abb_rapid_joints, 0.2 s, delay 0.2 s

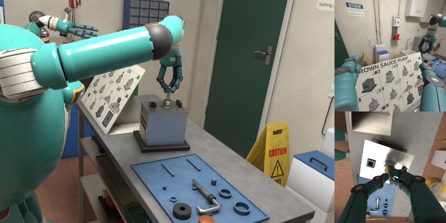R joints 111 29 -78 68 -76 91 -132, 514 17 225, 4 1 -100, 97 25 4, 2, tips 0 -12 145, 12 6 146, -12 9 146. L joints -9 46 73 134 -75 73 -102, 302 429 350, 90 -39 -17, -40 -92 -1, 126, tips 0 75 145, 12 -74 147, -12 -74 147. Torso joints 483. Base. Camera 36 -1004 559, 40 85 -35, 92 -39 10
T_ROB_R: MoveAbsJ [111.1,29.1,-78.4,67.6,-76.3,91.4,-132.2], vmax, fine, tool0;
T_ROB_R: g_MoveTo 2.2;
T_ROB_R: Set_thumb [0.0,-11.9,144.9];
T_ROB_R: Set_index [11.5,6.1,145.5];
T_ROB_R: Set_middle [-11.5,8.7,146.5];
T_ROB_L: MoveAbsJ [-8.8,45.8,72.6,133.9,-75.4,73.2,-102.2], vmax, fine, tool0;
T_ROB_L: g_MoveTo 126.1;
T_ROB_L: Set_thumb [0.0,75.1,145.5];
T_ROB_L: Set_index [11.5,-74.1,146.5];
T_ROB_L: Set_middle [-11.5,-74.1,146.5];
Set_torso [482.7];
Set_base [0.0,0.0,0.0];

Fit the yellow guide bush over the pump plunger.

T_ROB_R: MoveAbsJ [111.0,29.5,-78.3,68.6,-76.4,91.3,-131.6], vmax, fine, tool0;
T_ROB_R: g_MoveTo 0.0;
T_ROB_R: Set_thumb [0.0,-4.9,141.9];
T_ROB_R: Set_index [11.5,1.1,143.5];
T_ROB_R: Set_middle [-11.5,1.7,143.5];
Set_base [-0.1,0.0,0.0];
